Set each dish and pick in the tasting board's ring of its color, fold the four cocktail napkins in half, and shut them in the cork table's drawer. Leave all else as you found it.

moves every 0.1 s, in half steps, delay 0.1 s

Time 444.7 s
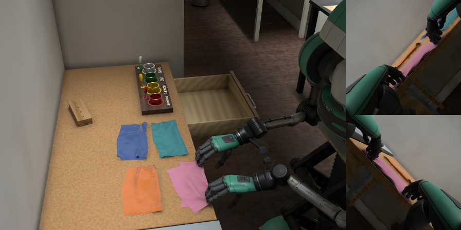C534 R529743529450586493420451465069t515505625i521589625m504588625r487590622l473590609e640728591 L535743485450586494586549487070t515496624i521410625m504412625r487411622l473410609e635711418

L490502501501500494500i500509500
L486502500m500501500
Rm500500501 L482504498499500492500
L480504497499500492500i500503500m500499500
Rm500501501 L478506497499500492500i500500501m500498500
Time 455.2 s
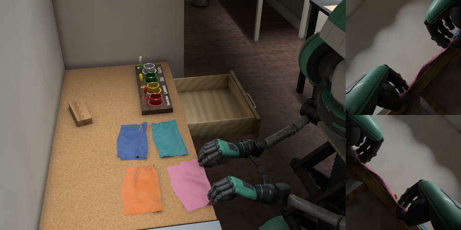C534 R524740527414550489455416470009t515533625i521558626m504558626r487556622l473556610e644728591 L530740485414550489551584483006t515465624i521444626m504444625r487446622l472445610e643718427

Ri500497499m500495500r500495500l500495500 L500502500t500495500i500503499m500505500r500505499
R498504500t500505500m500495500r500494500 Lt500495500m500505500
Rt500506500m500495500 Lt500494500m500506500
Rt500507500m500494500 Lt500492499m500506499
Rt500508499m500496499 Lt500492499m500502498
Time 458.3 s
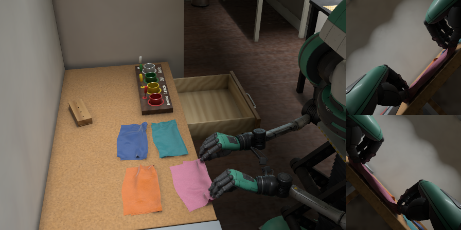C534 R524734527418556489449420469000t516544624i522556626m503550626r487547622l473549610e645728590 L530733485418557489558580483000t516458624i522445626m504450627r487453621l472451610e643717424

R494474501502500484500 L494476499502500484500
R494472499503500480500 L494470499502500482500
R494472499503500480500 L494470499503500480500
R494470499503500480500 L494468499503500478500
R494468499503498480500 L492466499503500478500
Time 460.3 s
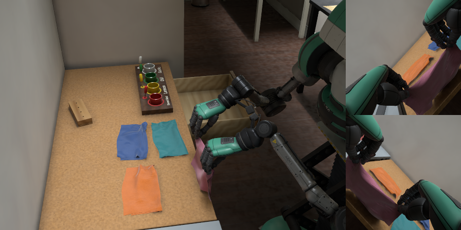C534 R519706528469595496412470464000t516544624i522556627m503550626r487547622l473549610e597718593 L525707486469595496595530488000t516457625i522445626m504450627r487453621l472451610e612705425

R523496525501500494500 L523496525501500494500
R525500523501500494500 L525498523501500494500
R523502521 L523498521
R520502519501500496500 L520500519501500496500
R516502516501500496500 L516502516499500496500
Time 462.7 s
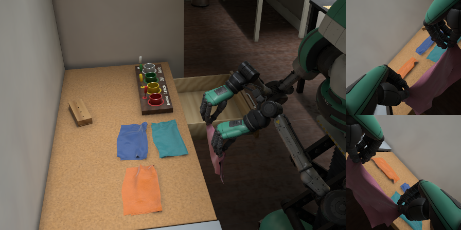C534 R530706548476597497410477463000t516544624i522556627m503550626r487547622l473549610e604718611 L536705506477597497597523488000t516457625i522445626m504450627r487453621l472451610e611706442

B483457500
L502498502 B482453500
B480450500
B479447500
B479445500
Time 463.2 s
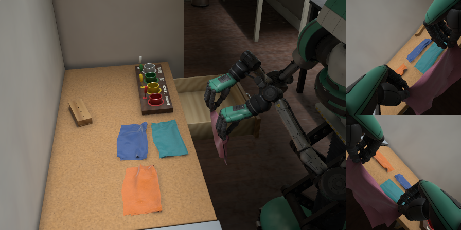C534 R536706571476597497410477463000t516544624i522556627m503550626r487547622l473549610e610718634 L542705529477597497597523488000t516457625i522445626m504450627r487453621l472451610e617706464

B478444499
B478444499
B477443500
B478443500
B478443500
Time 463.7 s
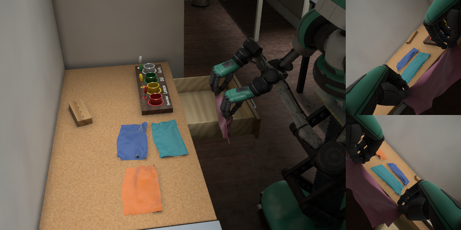C534 R544706603476597497410477463000t516544624i522556627m503550626r487547622l473549610e618718669 L550705562477597497597523488000t516457625i522445626m504450627r487453621l472451610e625706500

B479444500
B479446500
B479448500
B480451500
B482454500
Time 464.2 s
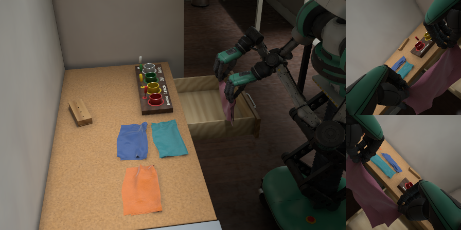C534 R550706629476597497410476464000t516544624i522556627m503550626r487547622l473549610e624718692 L556705588477597497597523488000t516457625i522445626m504450627r487453621l472451610e631706523

B484458499
B485462499
B487466500
B488471500
B490476500
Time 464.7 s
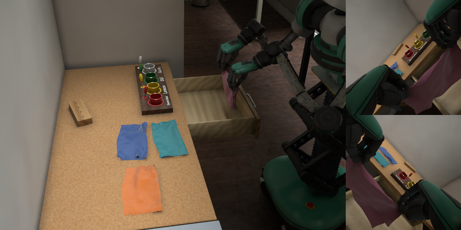C534 R555706651476597497410476464000t516544624i522556627m503550626r487547622l473549610e629718714 L561705610477597497597523488000t516457625i522445626m504450627r487453621l472451610e636706544

B492481500
B495486500
B497492500
hold
hold
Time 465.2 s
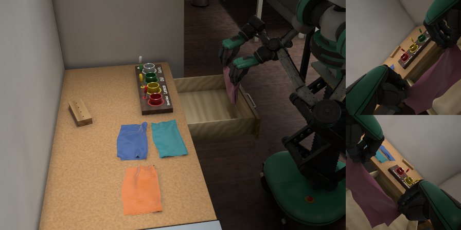C534 R558706661476597497410476464000t516544624i522556627m503550626r487547622l473549610e632718723 L563705619476597497597523488000t516457625i522445626m504450627r487453621l472451610e638706554

hold
hold
hold
hold
hold
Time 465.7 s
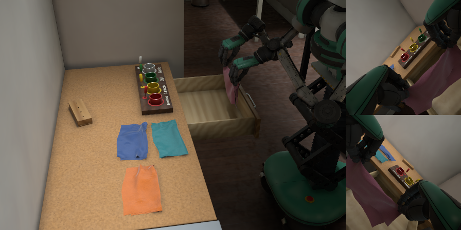C534 R558706660476597497410476464000t516544624i522556627m503550626r487547622l473549610e632718723 L563705619476597497597523488000t516457625i522445626m504450627r487453621l472451610e638706554

hold
hold
hold
hold
R501502504 L501502504
R501508508 L501508508
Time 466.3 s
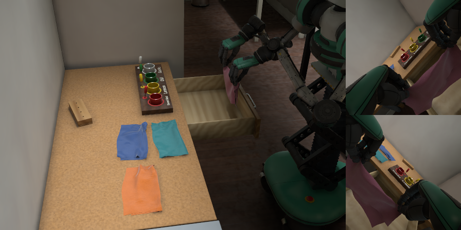C534 R558706660476597497410476464000t516544624i522556627m503550626r487547622l473549610e632718723 L563705619476597497597523488000t516457625i522445626m504450627r487453621l472451610e638706554

R502516518 L502516516
R503520525500500498500 L501522520500500498500
R502524529 L503526525
R502526531500500498500 L503528527500500498500
R502528531500500498500 L504530529
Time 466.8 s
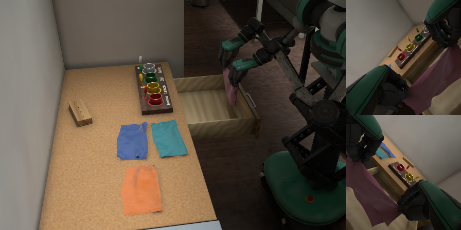C534 R558710665477597497410477464000t516544624i522556627m503550626r487547622l473549610e636718727 L564710623477597497597522488000t516457625i522445626m504450627r487453621l472451610e638708556

R504528531 L503528527500500498500
R504526531500500498500 L503528527
R504526531500500498500 L503528527
R504528529 L504528529500500498500
R505530527500500498500 L505528527
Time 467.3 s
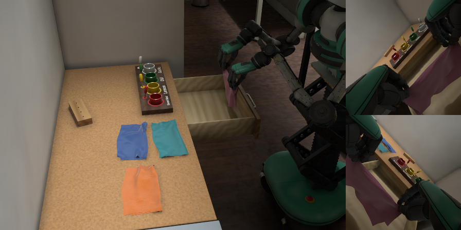C534 R559717673478598497409479463000t516544624i522556627m503550626r487547622l473549610e644719733 L565718630479598497597521488000t516457625i522445626m504450627r487453621l472451610e639710560

R505532521501500496500 L505530523500500498500
R506534515501500494500 L506532519500500498500
R509538509501500494500 L506536515501500496500
R511540505501502494500 L507536509501500496500
R510538503501502494500 L509536505501500496500
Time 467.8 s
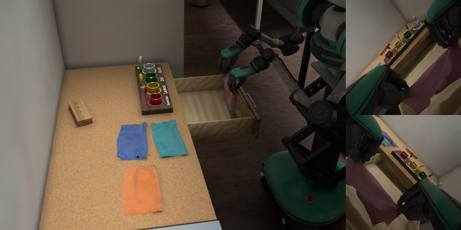C534 R561726677482598497409483463000t516544624i522556627m503550626r487547622l473549610e650718737 L566726635481598497598518488000t516457625i522445626m504450627r487453621l472451610e640713564

R510538501501500494500 L510538501501500494500
R506538501501498494500 L510538501501500494500e509504495
R502540500501500494500 L508538501501500494500
R494540499501500494500 L506538503501500494500
R486536498501500496500 L502538502501500494500
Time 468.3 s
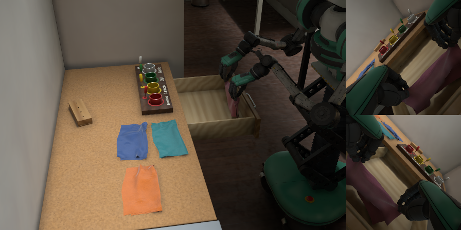C534 R563736678487599498408488464000t516544624i522556627m503550626r487547622l473549610e654719737 L568735636486599498598514488000t516457625i522445626m504450627r487453621l472451610e642715563

R480534497501500496500 L496538499501500494500
R478532497 L490536499
R476532497500500498500 L486536498502500496500
R474530497 L482534498
R474532497 L478532495500500498500
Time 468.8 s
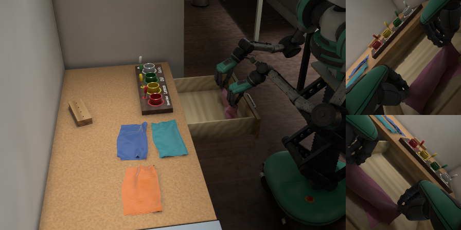C534 R557745677490600499407491463000t516544624i522556627m503550626r487547622l473549610e652720734 L566745636490600499599510488000t516457625i522445626m504449627r487453621l472451610e644716564

R474532497 L474528497500500498500
R474530497500500500500 L474528497
R474530497502500498500 L474528497
R472528496 L474528497
R472528496 L472526496500500500500
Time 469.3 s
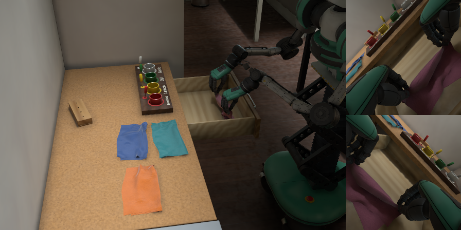C534 R551753676491600499407492463000t516544624i522556627m503550626r487547622l473549610e648721731 L560753635491600499599508488000t516457625i522445626m504449627r487453621l472451610e643716566

R472528496 L472528494
R472528496 L472526496
R470526496 L472526496
R470526496 L472524496e485492508
R470526496 L472526494
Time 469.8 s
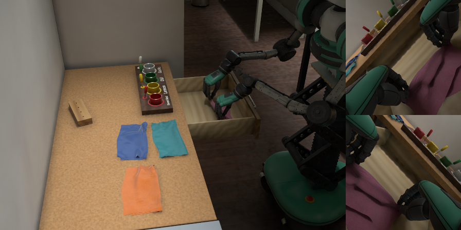C534 R543760675492600499407492463000t516544624i522556627m503550626r487547622l473549610e644721727 L553760634492600499599508488000t516457625i522445626m504449627r487453621l472451610e641716569

R472524496 L472524496
R476520495 L476520497
R482516498 L480516497
R486510498 L486510496
R492508499 L492506499
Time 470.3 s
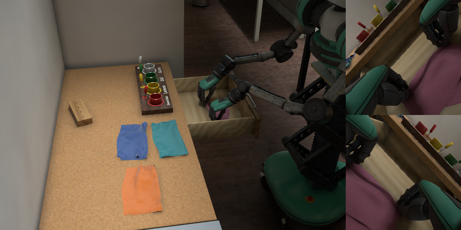C534 R537765675492600499407492463000t516544624i522556627m503550626r487547622l473549610e639721723 L547765633492600499599508488000t516457625i522445626m504449627r487453621l472451610e638715571

R496502499
hold
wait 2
R500500500 L498500500
L494500499
R498500500 L488498498
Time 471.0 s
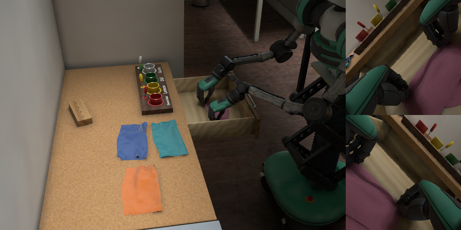C534 R536766675491600499407492463000t516544624i522556627m503550626r487547622l473549610e638721723 L546766633492600499599508488000t516457625i522445626m504449627r487453621l472451610e637715572

R496500499 L484498498
R494500499 L482498498
R494498499 L482498498
R496498499 L482498498
R496500499 L482498498
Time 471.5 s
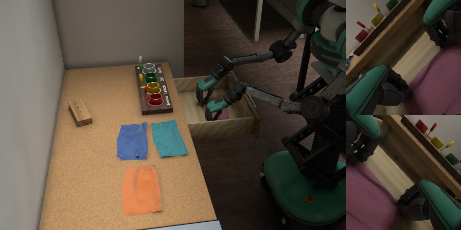C534 R535766674491600499407492463000t516544624i522556627m503550626r487547622l473549610e637721722 L542765633492600499599508488000t516457625i522445626m504449627r487453621l472451610e635713574

L484498498
R498500500 L488500498
R498500500 L492500499
hold
L498498500
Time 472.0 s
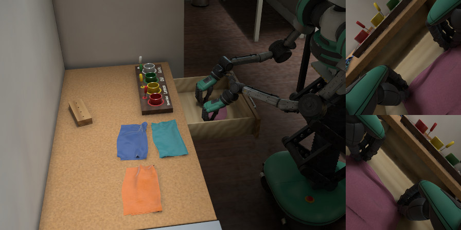C534 R535766674491600499407492463000t516544624i522556627m503550626r487547622l473549610e637721722 L539766632492600499599508488000t516457625i522445626m504449627r487453621l472451610e633712575

hold
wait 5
R504494501 L504494501
R508490501 L510490501
R514484502 L518480502
R520478503 L524474503
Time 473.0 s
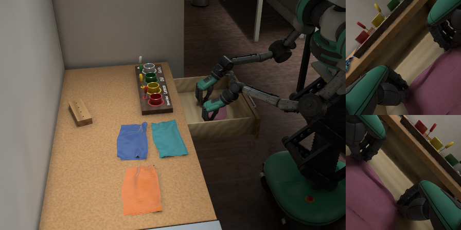C534 R535765674491600499407492463000t516544624i522556627m503550626r487547622l473549610e637721722 L539764633492600499599508488000t516457625i522445626m504449627r487453621l472451610e633712575

R524472503 L526468503
R524470503 L528468504
R524472503 L528466504
R524470503 L528468504
R526472503 L528468504
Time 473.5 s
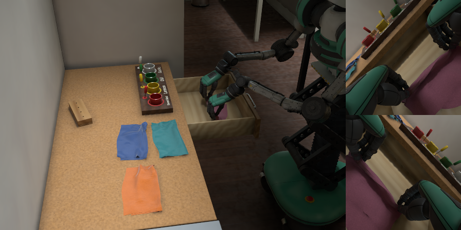C534 R540759675491600499407491463000t516544624i522556627m503550626r487547622l473549610e641721725 L546757633491600499599508488000t516457625i522445626m504449627r487453621l472451610e636713571

R526472503 L530468504e504498484
R528474504 L532468504
R528474502 L531470506500500498500
R528474504500500498500 L532472504
R530476504 L532472504500500498500
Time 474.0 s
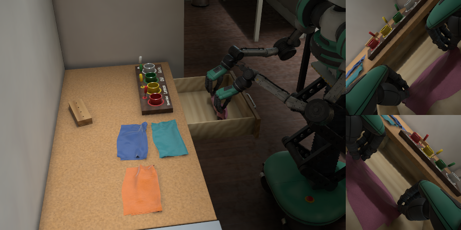C534 R547752676491600499407491463000t516544624i522556627m503550626r487547622l473549610e645721729 L553749634492600499599508488000t516457625i522445626m504449627r487453621l472451610e638714568

R530476504500500498500 L534474504500500498500
R530478504499500496500 L535474507501500496500
R530478504 L536474505
R530478504 L534476504
R530478502500500498500 L534476504500500498500
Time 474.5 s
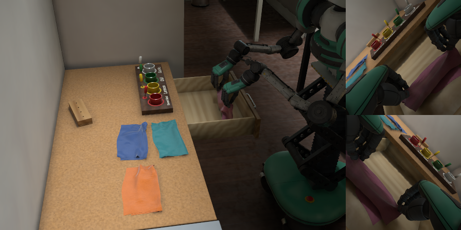C534 R555746677493600499407493463000t516544624i522556627m503550626r487547622l473549610e649720733 L562743636493600499599507489000t516457625i522445626m504449627r487453621l472451610e640714566

R528478504 L533476506
R524482503 L528478506498500498500
R520484503502500498500 L524484503498500498500
R514488502 L516488502
R508494501500500498500 L510494501500502498500
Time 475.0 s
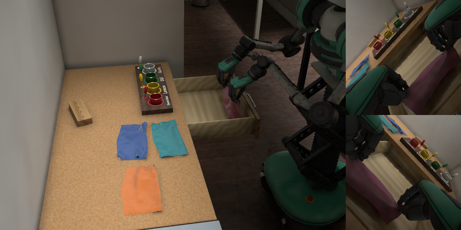C534 R561741678494600499407494463000t516544624i522556627m503550626r487547622l473549610e652719735 L569737637494600499599505489000t516457625i522445626m504449627r487453621l472451610e642715565

R504496501
L502498500500500498500
hold
hold
hold
